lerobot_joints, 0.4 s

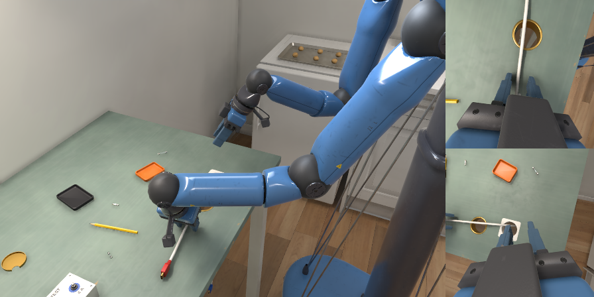R joints -25 2 115 -9 -87 16, 510 -50 123, 51 6 -86, 13 -99 0, 34. L joints 12 23 69 25 -101 -109, 549 222 21, -8 -43 -90, -98 18 0, 34. Torso joints 782. Base. Camera 342 918 772, 13 -81 -57, -99 -16 0
{"right_j1.pos": -25.4, "right_j2.pos": 2.2, "right_j3.pos": 114.6, "right_j4.pos": -9.2, "right_j5.pos": -87.3, "right_j6.pos": 16.2, "right_grip.pos": 36, "left_j1.pos": 12.0, "left_j2.pos": 23.4, "left_j3.pos": 68.6, "left_j4.pos": 24.6, "left_j5.pos": -101.4, "left_j6.pos": -109.4, "left_grip.pos": 36, "t1.pos": 781.8, "forward.pos": 0.0, "left.pos": 0.0, "turn_left.pos": 0.0}

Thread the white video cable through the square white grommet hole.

{"right_j1.pos": -25.4, "right_j2.pos": 2.1, "right_j3.pos": 114.6, "right_j4.pos": -9.2, "right_j5.pos": -87.3, "right_j6.pos": 16.1, "right_grip.pos": 36, "left_j1.pos": 11.7, "left_j2.pos": 23.3, "left_j3.pos": 69.9, "left_j4.pos": 24.0, "left_j5.pos": -102.2, "left_j6.pos": -108.7, "left_grip.pos": 36, "t1.pos": 781.8, "forward.pos": -0.1, "left.pos": 0.0, "turn_left.pos": 0.0}
